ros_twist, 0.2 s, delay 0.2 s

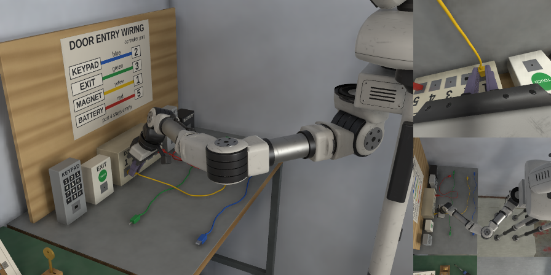R 879 112 50, 48 3 -87, -5 100 1, 15. Base. Camera 84 1038 692, 45 -80 -40, -87 -49 0

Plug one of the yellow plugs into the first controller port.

twist: {linear: {x: 0.012, y: 0.001, z: 0.000}, angular: {x: 0.00, y: 0.00, z: 0.00}}
gripper: {position: 0.000}
cmd_vel: {linear: {x: -0.002, y: 0.000}, angular: {z: 0.00}}
